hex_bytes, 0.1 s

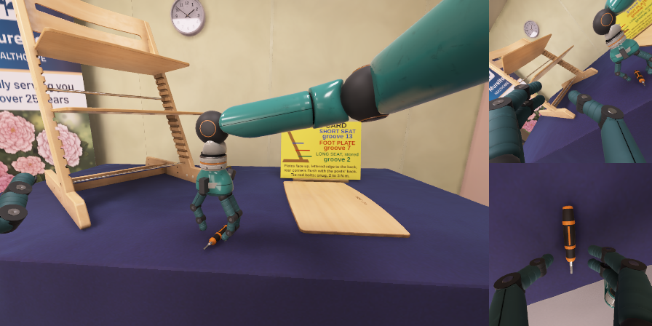R -70 248 437, -1 100 0, 90 1 -44, 52, tips 0 -35 145, 12 34 146, -12 34 146. L -257 63 218, 1 -4 100, 71 71 2, 38, tips 0 6 144, 12 -51 147, -12 -48 147. Base. Head -46 12. Camera 288, 0 20 98, 100 0 0

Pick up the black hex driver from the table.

800800836800800800A77800813800800800800800800800800800800800800800B33800800800800800800800800800800800800800800
